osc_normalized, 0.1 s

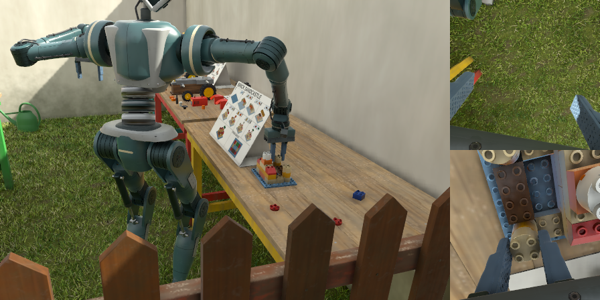R 124 -511 62, 1 1 -100, -59 81 0, 30. L 199 431 283, 0 0 -100, -1 100 0, 110. Base. Camera -1258 -817 653, 87 33 -37, 36 -93 2

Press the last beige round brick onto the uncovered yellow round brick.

[0.000, -0.001, 0.003, 0.000, 0.000, 0.000, 0.21, 0.000, 0.000, 0.000, 0.000, 0.000, 0.000, -1.00, 0.000, 0.000, 0.000]
